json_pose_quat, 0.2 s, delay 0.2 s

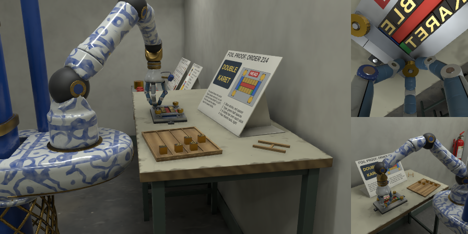R 337 449 49, 0 -1 -100, -96 -27 0, 21, tips 0 -16 148, 17 8 148, -16 11 147. Base. Camera 236 -938 359, 13 96 -26, 99 -14 -2
{"arm": {"position": [0.337, 0.449, 0.049], "rotation": [0.002, 0.796, -0.605, 0.002], "gripper": 0.021, "thumb": [0.000, -0.016, 0.148], "index": [0.017, 0.008, 0.148], "middle": [-0.016, 0.011, 0.147]}, "base": [0.000, 0.000, 0.000]}

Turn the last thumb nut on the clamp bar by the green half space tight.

{"arm": {"position": [0.336, 0.448, 0.049], "rotation": [0.003, 0.451, -0.893, 0.001], "gripper": 0.003, "thumb": [0.000, 0.007, 0.133], "index": [-0.016, -0.007, 0.124], "middle": [0.012, -0.007, 0.126]}}
